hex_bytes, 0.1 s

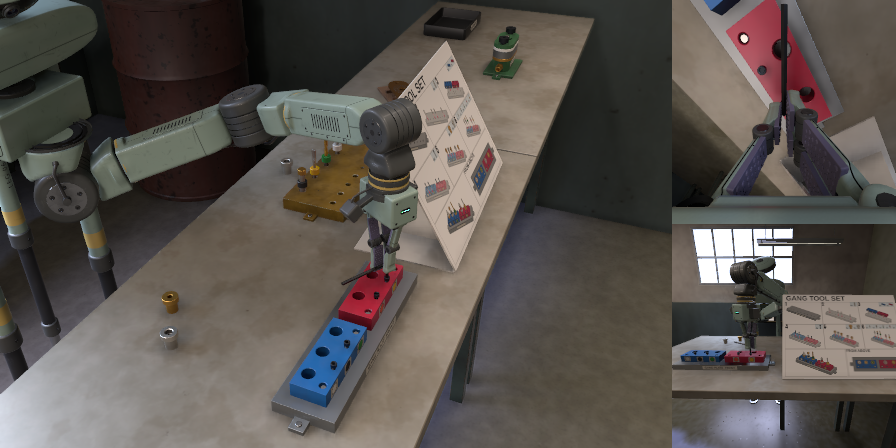R 75 674 880, 0 100 0, -57 1 82, 4. Base. Camera 767, -1 56 83, 100 1 0

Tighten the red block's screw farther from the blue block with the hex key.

7F98088008097F8AAAFFF800800800
